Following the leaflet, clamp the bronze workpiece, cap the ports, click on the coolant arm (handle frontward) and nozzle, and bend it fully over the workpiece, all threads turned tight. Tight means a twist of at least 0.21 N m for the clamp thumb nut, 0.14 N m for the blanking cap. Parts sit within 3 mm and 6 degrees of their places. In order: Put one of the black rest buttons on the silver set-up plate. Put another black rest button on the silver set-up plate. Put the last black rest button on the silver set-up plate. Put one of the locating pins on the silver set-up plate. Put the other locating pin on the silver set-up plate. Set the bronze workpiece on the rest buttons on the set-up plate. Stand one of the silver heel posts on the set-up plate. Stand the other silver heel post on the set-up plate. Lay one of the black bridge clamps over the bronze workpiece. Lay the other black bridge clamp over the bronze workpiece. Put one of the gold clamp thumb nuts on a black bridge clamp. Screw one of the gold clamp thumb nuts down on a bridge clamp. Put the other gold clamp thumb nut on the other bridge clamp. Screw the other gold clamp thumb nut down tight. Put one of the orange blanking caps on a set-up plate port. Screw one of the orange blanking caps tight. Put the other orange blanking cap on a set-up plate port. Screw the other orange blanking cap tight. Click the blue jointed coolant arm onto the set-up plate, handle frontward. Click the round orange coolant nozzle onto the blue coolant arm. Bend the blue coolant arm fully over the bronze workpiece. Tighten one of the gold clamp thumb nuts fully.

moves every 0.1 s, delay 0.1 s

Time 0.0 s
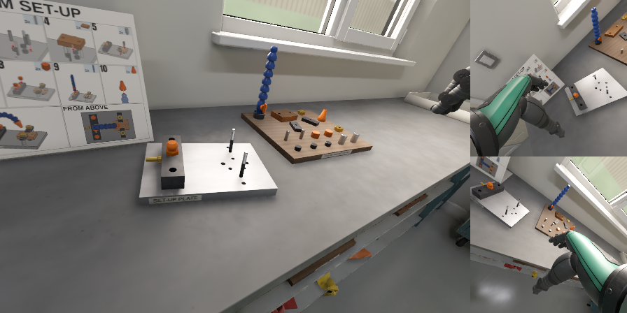C533 R578517304500600500466500594096t515488623i521606624m504606625r487607622l472604602e626535248 L478492311500600500533500406096t515512623i521394624m504394625r487393622l472396602e432489240 E479509

hold
R500497499 L500496499
R501491498e500494501 L501490497501500500500e502499505
R501483497501500500500e501486498 L502482496e503495506
R501475497e502477496 L502475496e505488505
R500472497501500501500e502472496 L501471496e508483502
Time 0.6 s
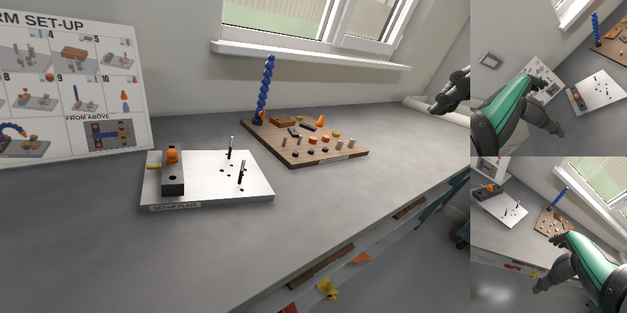C532 R577518306500600501466499594096t515488623i521606624m504606625r487607622l472604602e626538251 L478492313500600501533501406096t515512623i521394624m504394625r487393622l472396602e433494243 E479509

R500470498e502470496 L501470498500500501500e510481500
R500475500e502471493 L500474500e508481499
R500476501e503471492 L500476501e507480498
R500476501e503470492 L499476501e506480497
R500476500e503471492 L500477500e505480497
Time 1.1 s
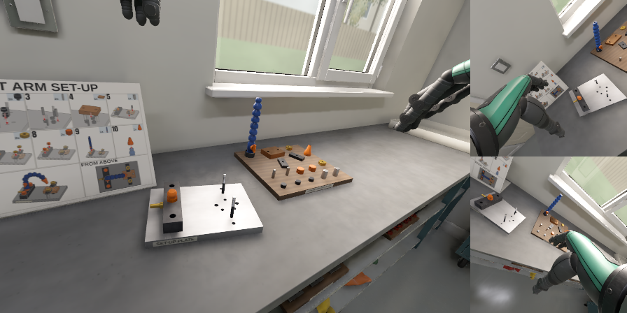C527 R573523316499600501465499594096t515488623i521606624m504606625r487607622l472604602e623543259 L474497321500600501534501406096t515512623i521394624m504394625r487393622l472396602e434504252 E479509

R500477500e503471492 L500477500e506480497
R499477500e503471492 L499477501e506480496
R499478501e503471493 L499478501e506480496
R499479501e502472493 L500479501e507482497
R499479501500500500500e502472494 L500480502e508483498
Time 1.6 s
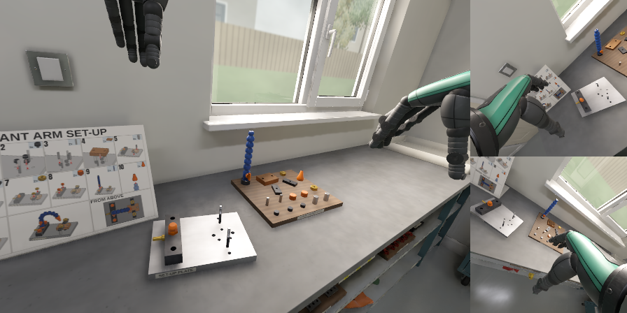C522 R569529325500600501465499594096t515488623i521606624m504606625r487607622l472604602e621545265 L470503330500600501535501406096t515512623i521394624m504394625r487393622l472396602e434511258 E479509

R500480501e502473494 L499482502e508485499
R500485502500500500500e502477494 L499487502499500499500e506489500
R499492502499500499500e502485496 L499493502e505495502
R499498502 L499498502e503501503
L499501502
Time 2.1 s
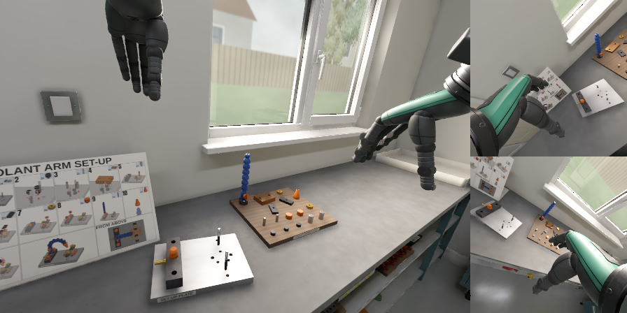C519 R567535332500600500464500593096t515488623i521606624m504606625r487607622l472604602e620546269 L467509337501600500535500406096t515512623i521394624m504394625r487393622l472396602e435516264 E479509

hold
hold
hold
hold
B499499502
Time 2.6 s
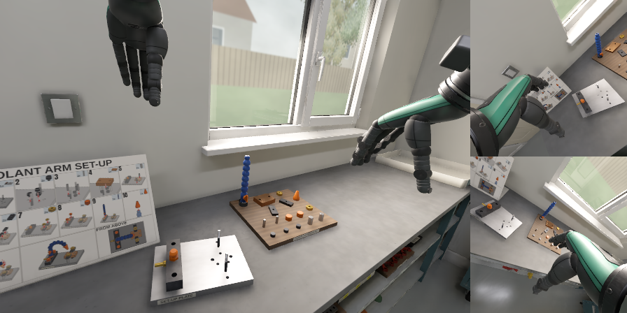C519 R566536333500600500464500593096t515488623i521606624m504606625r487607622l472604602e620546268 L467510338501600500535500406096t515512623i521394624m504394625r487393622l472396602e435518265 E479509

B498496505
B496492510
B494489515
B491485521
B489482525
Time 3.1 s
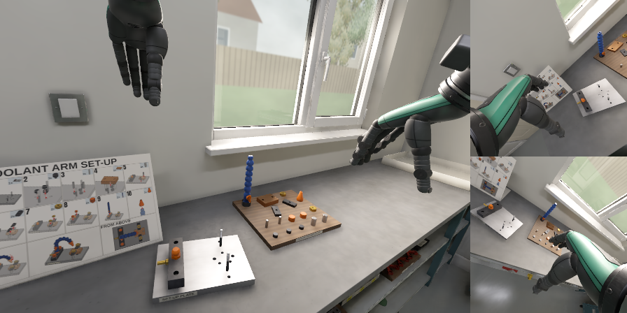C519 R566536333501600500464500593096t515488623i521606624m504606625r487607622l472604602e620546268 L467510338501600500535500406096t515512623i521394624m504394625r487393622l472396602e435518265 E479509

B488478530
B487475534
B485471539
B483469543
B481466546
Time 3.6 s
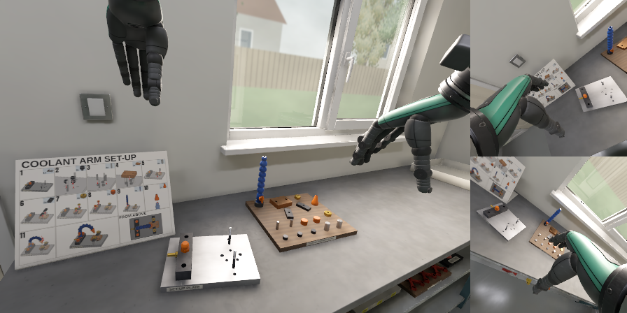C519 R567535333501600500464500593096t515488623i521606624m504606625r487607622l472604602e619546267 L467510338501600500535500406096t515512623i521394624m504394625r487393622l472396602e435518266 E479509

B480463550
B479461553
R501500500 B479459556
B478457558
B477454561
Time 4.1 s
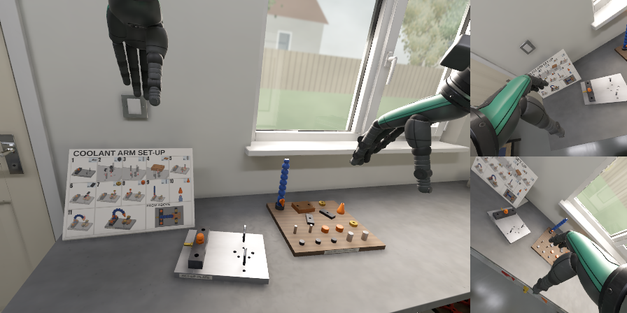C519 R566535333501600500464500593096t515488623i521606624m504606625r487607622l472604602e619546267 L467510338501600500535500406096t515512623i521394624m504394625r487393622l472396602e434518267 E479509

B476453563
B475452564
B475452565
B475451566
B475451566
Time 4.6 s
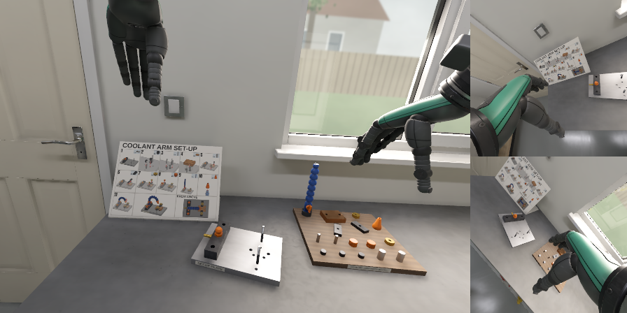C519 R566535333500600500464500593096t515488623i521606624m504606625r487607622l472604602e618546267 L467510338501600500535500406096t515512623i521394624m504394625r487393622l472396602e434518267 E479509

B474451566
B475451566
B475451565
B476452564
B476454562
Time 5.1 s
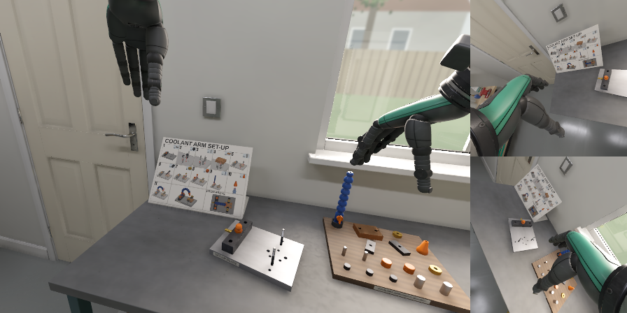C519 R566535333500600500464500593096t515488623i521606624m504606625r487607622l472604602e618546267 L467510338501600500535500406096t515512623i521394624m504394625r487393622l472396602e434518267 E479509

B477455561
B477457558
B479459556
B480462552
B481464549
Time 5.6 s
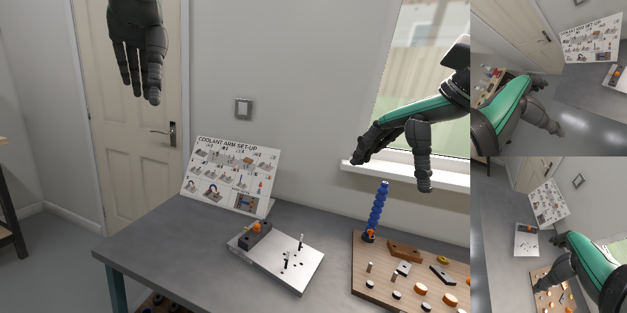C519 R566535333500600500464500593096t515488623i521606624m504606625r487607622l472604602e619546267 L467510338501600500535500406096t515512623i521394624m504394625r487393622l472396602e434518267 E479509

B482466545
B483469542
B485472538
B486476534
B488479529
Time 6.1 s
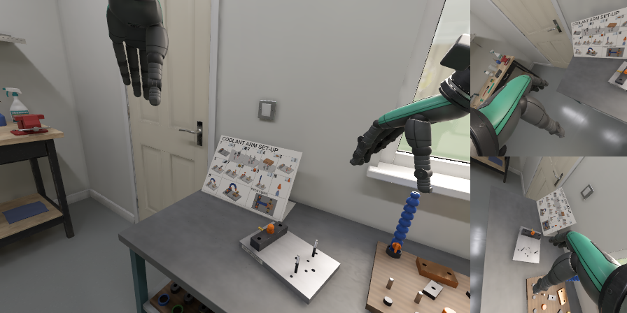C519 R566535333500600500464500593096t515488623i521606624m504606625r487607622l472604602e619546267 L467510338500600500535500406096t515512623i521394624m504394625r487393622l472396602e434518266 E479509

B490482524
B492485519
B494489515
B496493510
hold
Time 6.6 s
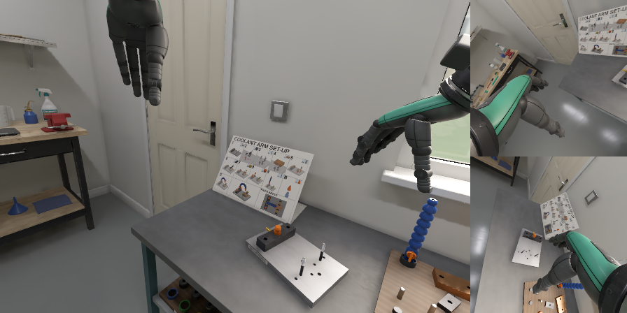C519 R566536333500600500464500593096t515488623i521606624m504606625r487607622l472604602e619546268 L467510338500600500535500406096t515512623i521394624m504394625r487393622l472396602e435518265 E479509

hold
hold
E494503
E473514
E441532
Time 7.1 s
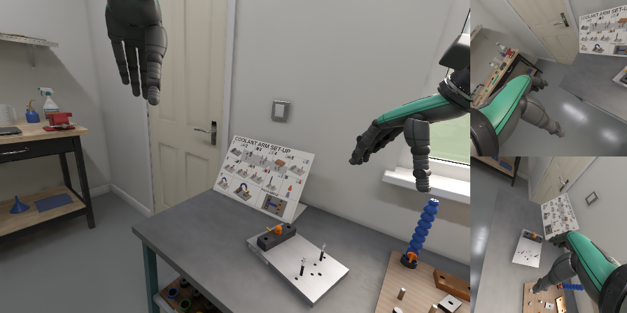C519 R565535333500600500463500593096t515488623i521606624m504606625r487607622l472604602e619546269 L465510338501600500536500407096t515512623i521394624m504394625r487393622l472396602e435518264 E478509

E410549
E393558
E397555
E423541
hold
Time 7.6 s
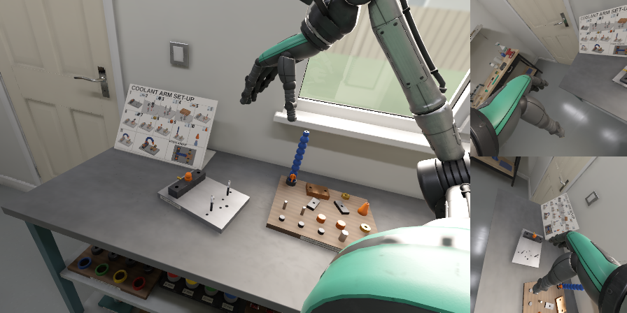C530 R512530351500600500427500568096t515488623i521606624m504606625r487607622l472604602e588541317 L420505312501600500573500431096t515512623i521394624m504394625r487393622l472396602e424513232 E453523

hold
hold
hold
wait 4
R499500500
R497501500500499500500
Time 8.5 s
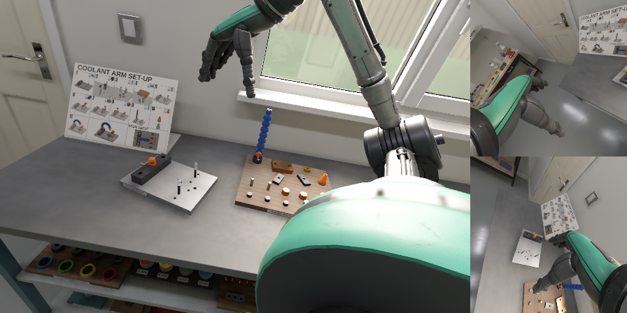C533 R498529352500600500420500560096t515488623i521606624m504606625r487607622l472604602e577540326 L411504303501600500580500440096t515512623i521394624m504394625r487393622l472396602e423512224 E447526

R495502499501498499500
R493502499501497499500
R491503499501497498500
R489504500502496498500
R488505500502496498500
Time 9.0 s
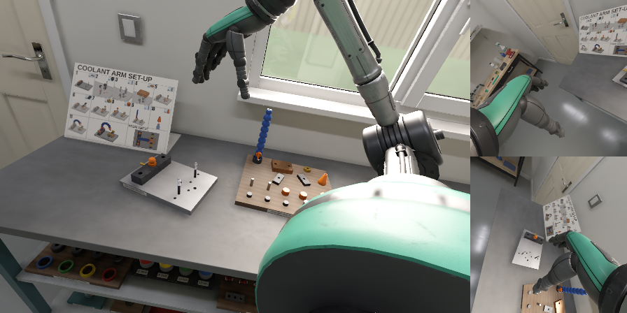C533 R495531352503600501418501557096t515488623i521606624m504606625r487607622l472604602e576538326 L411504303501600500580500440096t515512623i521394624m504394625r487393622l472396602e423512224 E447526

R487506500502495498500
R487507500502495498500
R487509501503495497500e497493500
R488509502503496497500e498492499
R489509503503496497500e499491498
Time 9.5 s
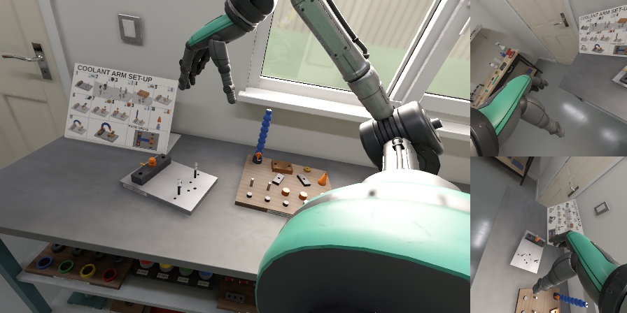C533 R488535352507600506413503549096t515488623i521606624m504606625r487607622l472604602e574535327 L410504303500600500580500440096t515512623i521394624m504394625r487393622l472396602e423512224 E447526

R491511504503496497500e504487495
R494512506503496497500e505486494
R497513508503497497500e505487494
R500516510503498496500e506490494
R503516512503499497500e506490493
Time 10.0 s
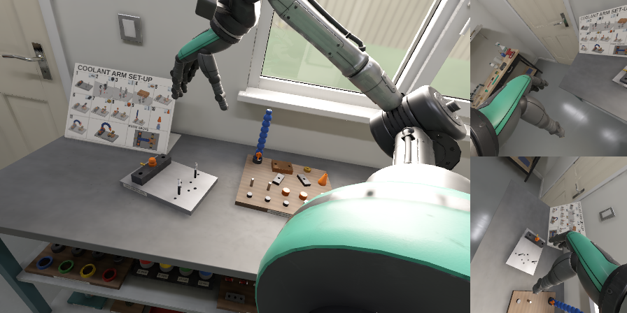C533 R485541356512599511411506544096t515488623i521606624m504606625r487607622l472604602e576528325 L410504303501600500580500440096t515512623i521394624m504394625r487393622l472396602e423512224 E447526

R507516514502500497500e509490491
R511516515502500498500e510492490
R515517517502501498500e512494489
R519518518501502499500e513495488
R522519519501503499500e513495487
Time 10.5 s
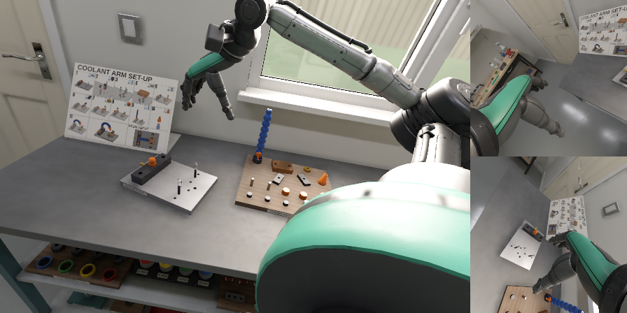C533 R490549364517598515411508545096t515488623i521606624m504606625r487607622l472604602e580524321 L410504303501600500580500440096t515512623i521394624m504394625r487393622l472396602e423512224 E447526

R525520518500504500500e514497486
R527522517500504500500e515500485
R529522517499505501500e516502485
R530523515499505502500e516504485
R530524513498505503500e516506485
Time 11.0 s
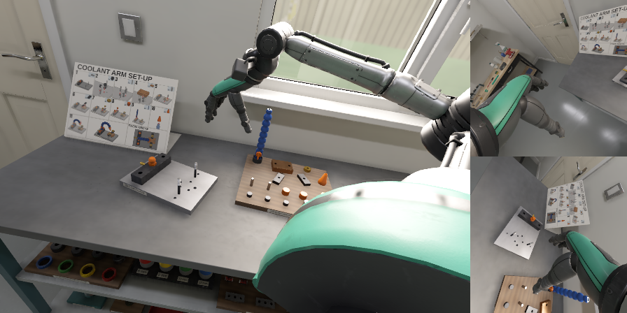C533 R504560373516598512414508551096t515488623i521606624m504606625r487607622l472604602e588523314 L411504303501600500580500440096t515512623i521394624m504394625r487393622l472396602e423512224 E447526

R529526510498505503500e515508485
R528526509498505503500e513509486
R526525507498504503500e513511486
R524525505497504504500e512512487
R522525502497504504500e511513488
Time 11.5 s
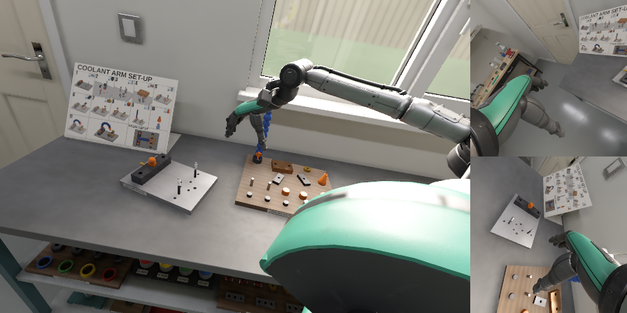C533 R518573377511599507418505557096t515488623i521606624m504606625r487607622l472604602e595527306 L410504303501600500580500440096t515512623i521394624m504394625r487393622l472396602e423512224 E447526

R519524501497504504500e510512489
R515522500498503504500e508513491
R513520499498503504500e507511491
R510519498498503503500e506510492
R508516498498502503500e504508494
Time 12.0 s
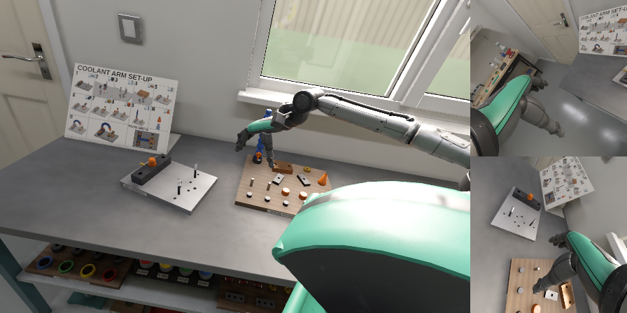C533 R525585377503600502422501562096t515488623i521606624m504606625r487607622l472604602e600534301 L410504303501600500580500440096t515512623i521394624m504394625r487393622l472396602e423512224 E447526

R506512498498501502500e503508496
R505509498499501502500
R503505499
R501503499
hold
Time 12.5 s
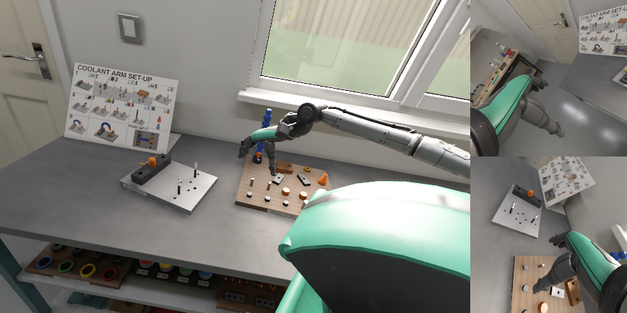C533 R528590376500600500423500564096t515488623i521606624m504606625r487607622l472604602e601536299 L411504303501600500580500440096t515512623i521394624m504394625r487393622l472396602e423512224 E447526

hold
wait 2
Ri501500500r500492501l500499501
Ri502500500m501500500r500462496l502480507
Rm502500500r502437471l505448499
Ri502500500m502500500r502445450l507437472
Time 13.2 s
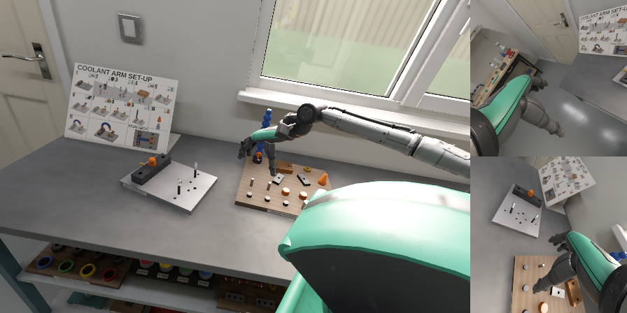C533 R528590376500600500423500564096t515488623i522605624m504606625r487583622l473593607e601536299 L410504303501600500580500440096t515512623i521394624m504394625r487393622l472396602e423512224 E447526

Rr502471450l505457452
Rr501494471
Rl500500480
Rr501501497
R500505500500499500500t500505501i500492501m500494500l501500498
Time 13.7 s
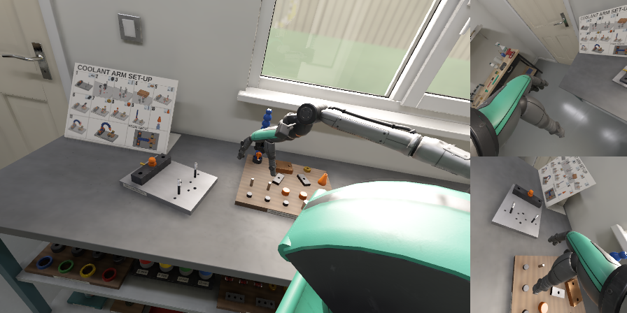C533 R528590376500600500423500564096t515488623i524605624m506606625r490540567l478539561e601536299 L410504303501600500580500440096t515512623i521394624m504394625r487393622l472396602e423512224 E447526

R501515500500495500500t500511501i500486501m500489500
R501527500499491500500t500511501i500486501m500488500
R501536499499488500500t500513500i500489500m500488500
R500536499500488500500t500512500i500489500m500488500
R500528499500491500500t500513500i500489500m500488500
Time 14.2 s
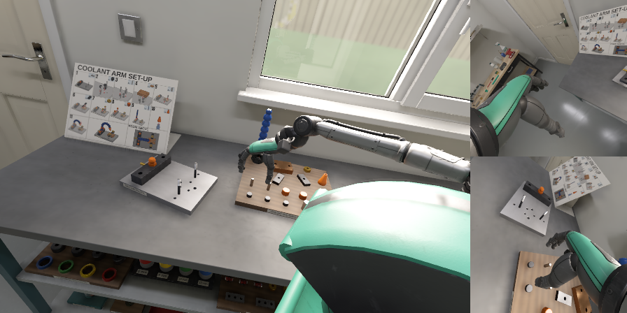C533 R528602376500600499415501553073t515502624i524588626m506592625r491541566l479539560e600538301 L410504303501600500580500440096t515512623i521394624m504394625r487393622l472396602e423512224 E447526

R501517500500494500500t500513500i500489500m500488500
R501508500t500512500i500489500m500488500
Rt500510500i500495500m500490500
Rt500502500i500496500m500495500
Rt500502500i500498500m500497500
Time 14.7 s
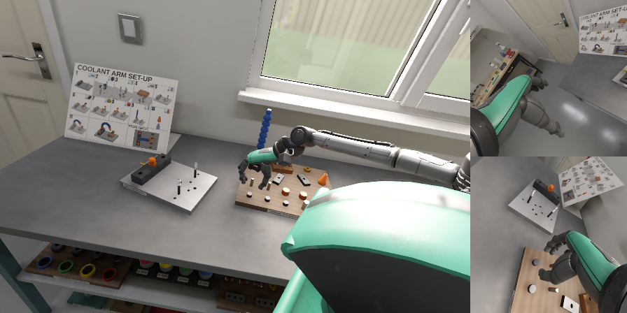C533 R528608376500600500412500547039t515520624i524574626m506574625r491541566l479539560e599540303 L410504303501600500580500440096t515512623i521394624m504394625r487393622l472396602e423512224 E447526

Rt500502499i500496499m500498499
Rt501514497i499492498m500492498r499500498l500500498
Rt500501500i500499500m500499500r499500500l500500499
Rt500508499i500497500m500496499r500500499l500500499
Rt499494502i500504501m500504501r500500501l500500501
